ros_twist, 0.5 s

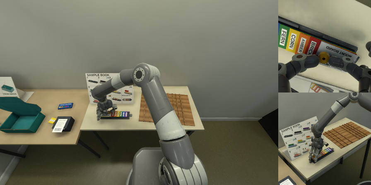R 503 423 53, 1 -2 -100, -33 95 -2, 17, tips 0 -23 158, 30 95 176, 0 18 160, -30 95 176. Base. Camera 17 158 895, 65 0 -76, 1 -100 0

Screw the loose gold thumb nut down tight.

twist: {linear: {x: -0.002, y: -0.001, z: 0.000}, angular: {x: 0.00, y: 0.00, z: 1.84}}
gripper: {position: 0.025}
thumb: {thumb_x: 0.000, thumb_y: -0.012, thumb_z: 0.003}
index: {index_x: 0.000, index_y: 0.033, index_z: -0.017}
middle: {middle_x: 0.000, middle_y: 0.016, middle_z: 0.003}
ring: {ring_x: 0.000, ring_y: 0.032, ring_z: -0.017}
cmd_vel: {linear: {x: 0.000, y: 0.000}, angular: {z: 0.000}}
